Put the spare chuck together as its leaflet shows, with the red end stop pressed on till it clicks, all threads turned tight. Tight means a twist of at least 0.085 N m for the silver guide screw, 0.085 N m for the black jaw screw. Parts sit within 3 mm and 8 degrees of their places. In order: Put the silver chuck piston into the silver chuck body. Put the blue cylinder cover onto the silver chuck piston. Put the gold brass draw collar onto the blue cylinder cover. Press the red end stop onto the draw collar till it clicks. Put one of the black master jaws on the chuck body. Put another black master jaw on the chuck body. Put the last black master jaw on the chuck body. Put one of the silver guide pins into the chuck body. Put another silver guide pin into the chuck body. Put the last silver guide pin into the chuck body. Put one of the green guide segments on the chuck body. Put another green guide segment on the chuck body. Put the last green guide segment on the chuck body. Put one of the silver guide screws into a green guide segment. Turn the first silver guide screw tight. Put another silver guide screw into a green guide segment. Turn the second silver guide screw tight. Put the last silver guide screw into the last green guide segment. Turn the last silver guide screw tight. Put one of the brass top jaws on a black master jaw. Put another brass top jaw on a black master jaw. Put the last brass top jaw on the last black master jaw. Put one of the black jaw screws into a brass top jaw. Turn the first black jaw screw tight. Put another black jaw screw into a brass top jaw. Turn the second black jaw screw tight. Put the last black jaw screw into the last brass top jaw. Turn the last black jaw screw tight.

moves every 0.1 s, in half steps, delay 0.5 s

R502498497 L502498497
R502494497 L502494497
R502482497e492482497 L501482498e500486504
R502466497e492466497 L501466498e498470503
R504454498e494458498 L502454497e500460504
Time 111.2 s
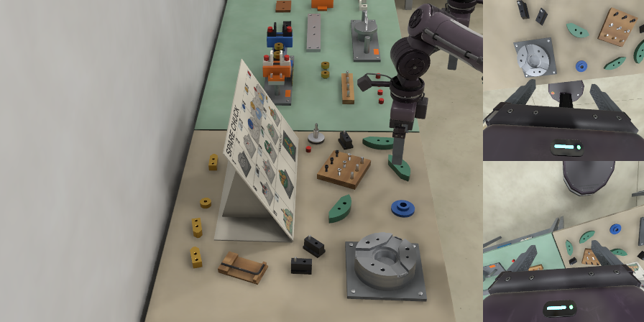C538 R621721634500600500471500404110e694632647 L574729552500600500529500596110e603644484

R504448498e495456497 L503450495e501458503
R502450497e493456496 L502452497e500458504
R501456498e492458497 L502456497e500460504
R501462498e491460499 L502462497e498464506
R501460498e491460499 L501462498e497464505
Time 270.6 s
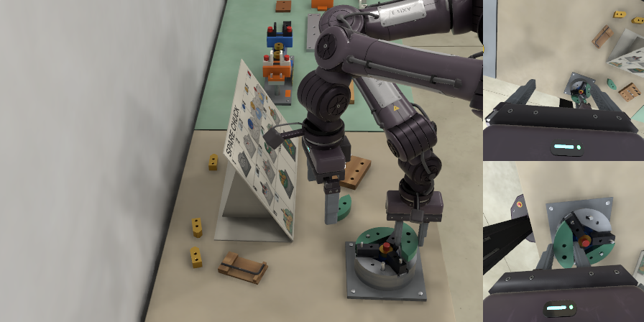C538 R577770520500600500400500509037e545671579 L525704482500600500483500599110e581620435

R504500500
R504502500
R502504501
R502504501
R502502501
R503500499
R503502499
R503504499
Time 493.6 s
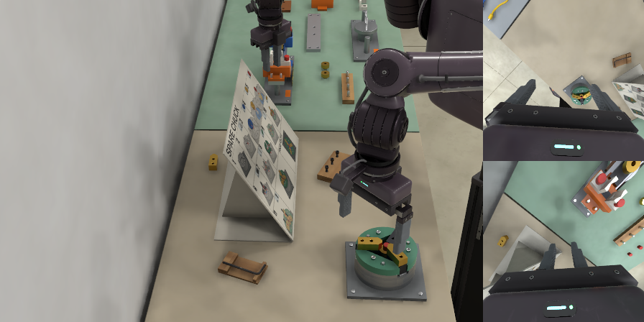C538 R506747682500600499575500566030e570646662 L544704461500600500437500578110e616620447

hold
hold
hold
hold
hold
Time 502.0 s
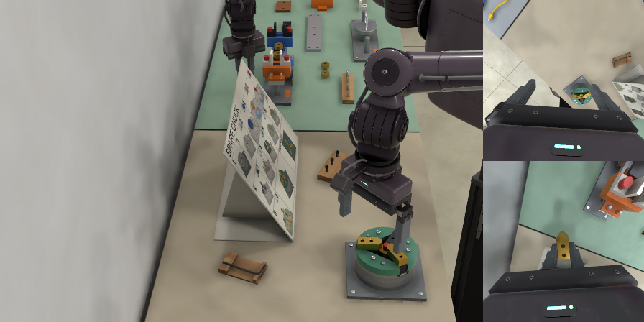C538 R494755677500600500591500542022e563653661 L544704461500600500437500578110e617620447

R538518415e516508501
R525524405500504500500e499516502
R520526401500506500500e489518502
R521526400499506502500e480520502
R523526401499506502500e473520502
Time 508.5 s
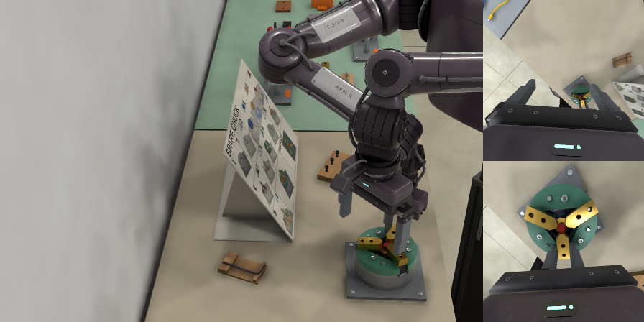C538 R571772529500600500418500557022e512673560 L544704460500600500437500578110e616620447

R501476503
R498470506
R492470521
R481474538499500502494
R468486558500498500500
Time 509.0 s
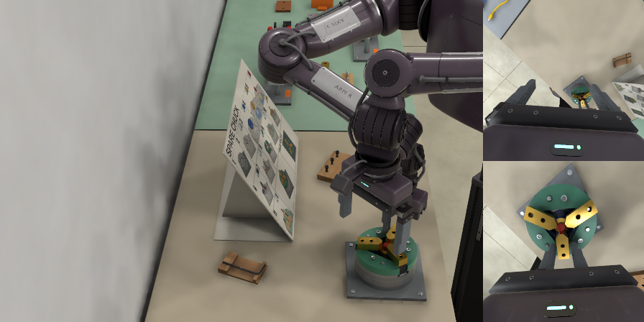C538 R571771529500600500418500557030e511672560 L544704460500600500437500578110e616620447

R457500575500498500500e470480602
R450508586e481480623
R447510590500498500500e491490651
R450512589e511504673
R452512590
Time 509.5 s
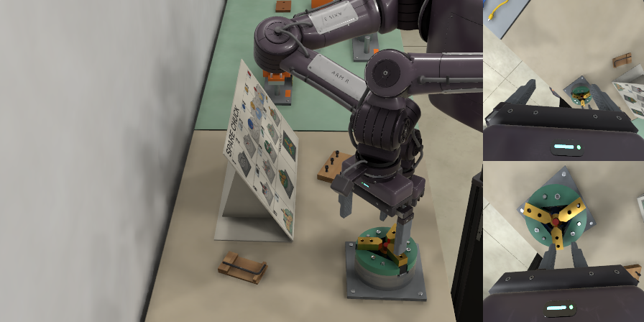C538 R567764535499600500418500557030e507667570 L544704460500600500437500578110e617620447

R456510591
R464510591500498500500
R477512595
R489512600e623486635
R500512604501498503500e626464604
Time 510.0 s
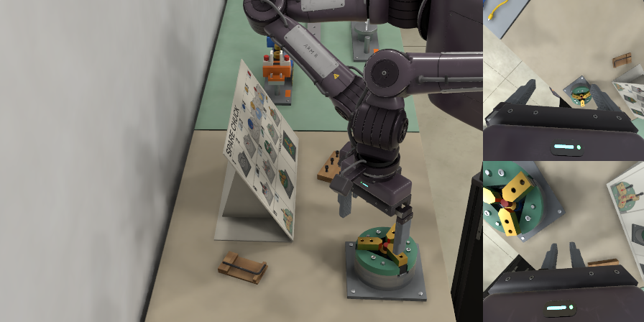C538 R553767559500600500417500556024e509665613 L544704461500600500437500578110e616620447

R505510608
R505510608502498501500
R506510601500498500500
R507514597e581454521
R507518593500498500500e562466511
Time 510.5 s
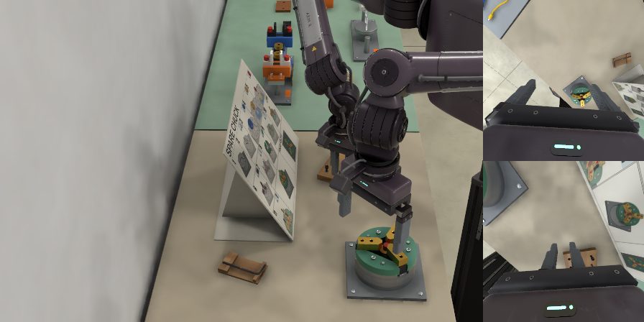C538 R546770583501600499417501555024e533662647 L544704461500600500437500578110e616620447

R508520574e531480503
R505522551e509494501
R504520527e491502499
R504516509e479506496
R503508502e483506496
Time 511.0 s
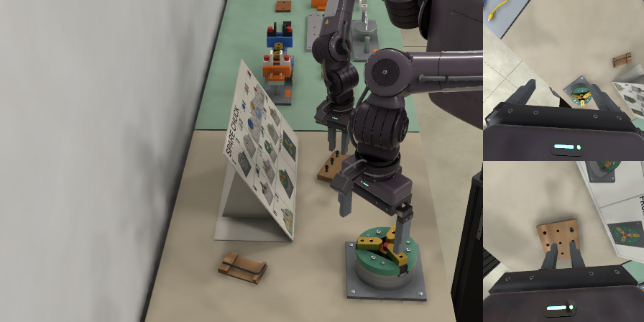C538 R548774614500600500416500554024e566645661 L544704460500600500437500578110e616620447

Re489500498
hold
hold
hold
hold
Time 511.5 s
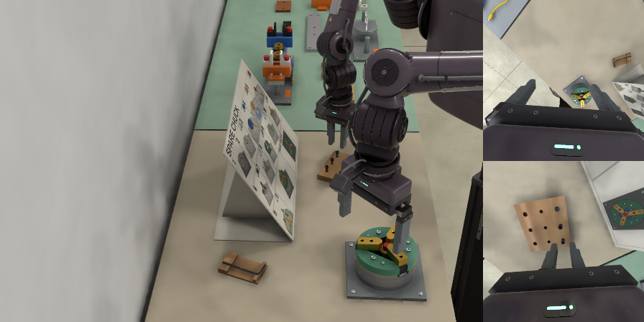C538 R549780624500600500415500553024e565645661 L544704461500600500437500578110e616620447

hold
R502500497
hold
hold
hold
R504502500
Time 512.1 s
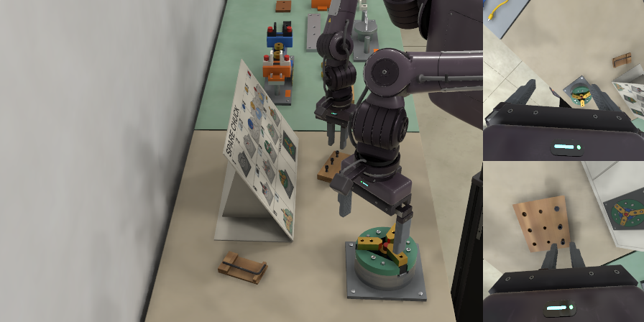C538 R549780624500600500415500553024e564645661 L544704461500600500437500578110e616620447

R506508499e480508494
R504518498e465512492
R503522499500498500500e459512490
R503518499e466512490
R504512500e477510492
R504506498e486506496
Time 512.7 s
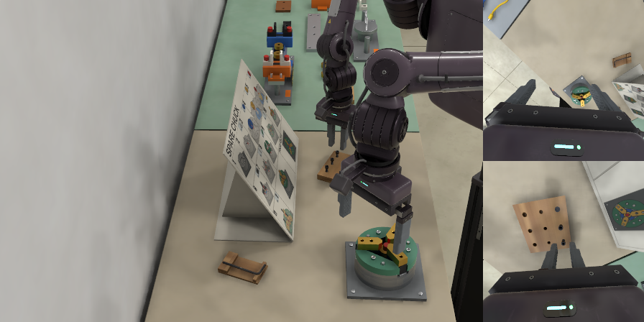C538 R549780624500600500416500554024e563645660 L544704461500600500437500578110e616620447

Re492504497
hold
R502498501500500500476
hold
hold
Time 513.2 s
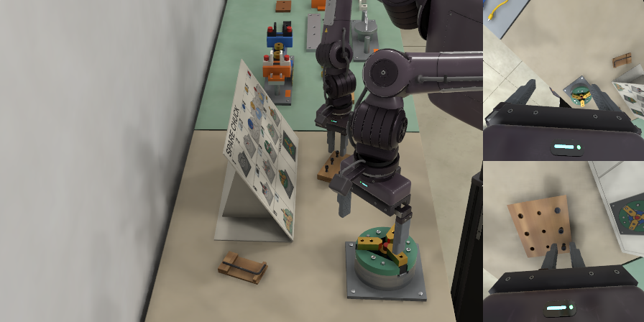C538 R549785624500600500415500553024e555648658 L544704461500600500437500578110e616620447

hold
hold
hold
hold
hold
